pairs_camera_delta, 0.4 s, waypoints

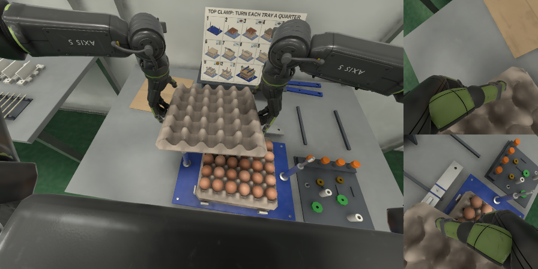R 146 -78 498, -55 31 78, 82 39 42, 23, tips 80 53 99, 21 92 124, 4 91 125, -12 90 122, -63 92 101. L -75 -98 510, 59 40 70, 80 -25 -54, 22, tips 82 -54 97, 21 -91 126, 4 -91 125, -13 -90 122, -51 -85 107. Base. Camera 1412, 0 -51 -86

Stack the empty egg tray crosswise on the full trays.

R: position x=+0 y=+0 z=+0 rotation rx=+0.0 ry=+0.1 rz=+0.1 grip=-1 thumb thumb_x=+1 thumb_y=+0 thumb_z=-1 index index_x=+0 index_y=+0 index_z=+1 middle middle_x=+0 middle_y=-1 middle_z=+0 ring ring_x=+0 ring_y=-1 ring_z=+0 little little_x=-4 little_y=+1 little_z=-3 | L: position x=+0 y=+0 z=+0 rotation rx=+0.0 ry=-0.1 rz=-0.1 grip=-1 thumb thumb_x=+0 thumb_y=+0 thumb_z=+0 index index_x=+0 index_y=+3 index_z=+0 middle middle_x=+0 middle_y=+0 middle_z=+0 little little_x=+1 little_y=+1 little_z=+0 | base forward=-12 left=-13 turn_left=-0.2
